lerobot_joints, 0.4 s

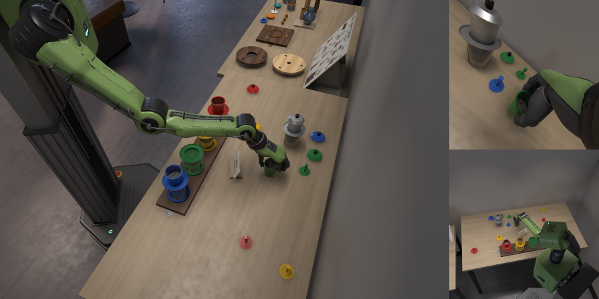R joints 38 11 48 -51 14, 681 -291 44, 0 0 -100, 95 -31 0, 47, tips 15 15 124, 24 77 125, 7 77 125, -10 40 63. Torso joints 785. Base. Camera 435 -897 900, 8 63 -77, 99 -13 0
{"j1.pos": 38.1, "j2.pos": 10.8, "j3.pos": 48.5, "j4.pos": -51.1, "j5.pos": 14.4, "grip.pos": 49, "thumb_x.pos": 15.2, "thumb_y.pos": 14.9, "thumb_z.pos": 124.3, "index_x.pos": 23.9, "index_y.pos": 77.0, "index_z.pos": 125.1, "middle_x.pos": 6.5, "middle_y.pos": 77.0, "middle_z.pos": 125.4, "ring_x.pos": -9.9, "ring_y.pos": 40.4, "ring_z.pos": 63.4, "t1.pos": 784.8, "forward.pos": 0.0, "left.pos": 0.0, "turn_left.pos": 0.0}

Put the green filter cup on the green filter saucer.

{"j1.pos": 36.8, "j2.pos": 11.1, "j3.pos": 55.3, "j4.pos": -56.6, "j5.pos": 14.6, "grip.pos": 33, "thumb_x.pos": 15.2, "thumb_y.pos": 21.5, "thumb_z.pos": 123.5, "index_x.pos": 23.9, "index_y.pos": 73.7, "index_z.pos": 124.5, "middle_x.pos": 6.5, "middle_y.pos": 73.4, "middle_z.pos": 124.5, "ring_x.pos": -9.9, "ring_y.pos": 40.4, "ring_z.pos": 58.8, "t1.pos": 784.8, "forward.pos": 0.0, "left.pos": 0.0, "turn_left.pos": 0.0}
